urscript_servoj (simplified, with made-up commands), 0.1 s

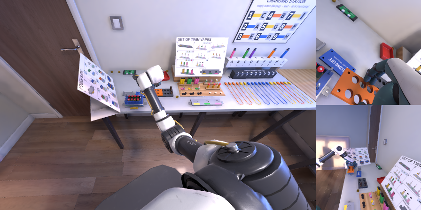R joints 34 8 90 -9 -89 25, 581 -333 131, 0 0 -100, 87 -50 0, 41, tips 14 19 124, 23 74 125, 6 77 126, -10 43 57, -22 42 52. Torso joints 348. Base. Head -32 47. Camera 77 -46 646, 55 -36 -75, -53 -85 2
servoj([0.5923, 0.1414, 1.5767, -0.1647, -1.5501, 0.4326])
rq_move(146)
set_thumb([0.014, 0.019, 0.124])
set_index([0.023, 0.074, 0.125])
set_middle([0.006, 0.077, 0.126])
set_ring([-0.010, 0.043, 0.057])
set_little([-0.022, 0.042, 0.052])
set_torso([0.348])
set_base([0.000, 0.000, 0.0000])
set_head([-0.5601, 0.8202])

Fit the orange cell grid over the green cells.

servoj([0.6600, 0.0059, 1.4647, -0.2989, -1.4985, 0.4375])
rq_move(184)
set_thumb([0.016, 0.036, 0.120])
set_index([0.023, 0.067, 0.124])
set_middle([0.006, 0.068, 0.123])
set_little([-0.021, 0.042, 0.052])
set_base([0.000, 0.000, -0.0001])
set_head([-0.5588, 0.8207])
